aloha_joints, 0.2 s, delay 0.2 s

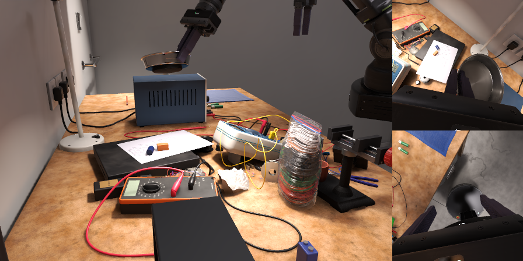R joints -63 20 -23 94 -8 80 42, 390 36 296, 0 0 -100, 0 -100 0, 110. L joints -19 38 -69 77 -3 41 44, 562 623 243, 21 58 -79, 96 -27 6, 6. Torso joints 581. Camera 32 1357 335, 51 -79 -33, -84 -54 0
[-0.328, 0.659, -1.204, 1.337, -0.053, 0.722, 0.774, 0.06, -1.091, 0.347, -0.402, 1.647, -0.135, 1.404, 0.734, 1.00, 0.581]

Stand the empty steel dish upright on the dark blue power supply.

[-0.399, 0.642, -1.136, 1.420, 0.052, 0.616, 0.898, 0.00, -1.092, 0.347, -0.401, 1.647, -0.135, 1.403, 0.734, 1.00, 0.581]
